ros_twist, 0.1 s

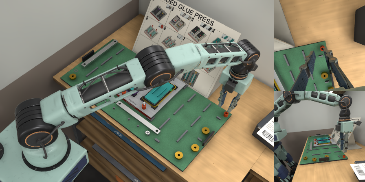R 599 -372 75, 0 1 -100, -8 -100 -1, 28. Base. Camera -250 -516 1137, 52 34 -78, 56 -83 1

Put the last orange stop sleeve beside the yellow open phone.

twist: {linear: {x: -0.001, y: -0.029, z: -0.011}, angular: {x: 0.00, y: 0.00, z: 0.00}}
gripper: {position: 0.028}
cmd_vel: {linear: {x: 0.000, y: 0.000}, angular: {z: 0.00}}
